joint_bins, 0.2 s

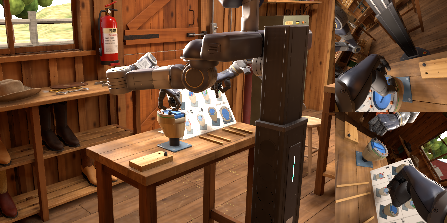R joints 89 46 -61 130 79 -90 -29, 370 -246 1017, 25 0 -97, 63 76 16, 0, tips 21 44 80, 17 48 125, 7 44 74, -10 40 66, -22 39 60. L joints 23 84 -84 80 120 -101 -96, 391 56 987, 0 0 -100, 92 39 1, 14, tips 17 -26 106, 17 -67 107, 7 -44 74, -10 -40 66, -21 -39 59. Torso joints 577. Base. Camera -748 1137 1394, 71 -66 -25, -69 -73 -1

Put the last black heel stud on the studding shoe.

129 126 127 128 127 128 126 0 128 128 128 128 128 128 128 128 128 128 128 128 128 128 128 168 123 128 164 128 154 169 37 128 128 128 128 128 128 128 128 128 128 128 128 128 128 128 130 128 128 128
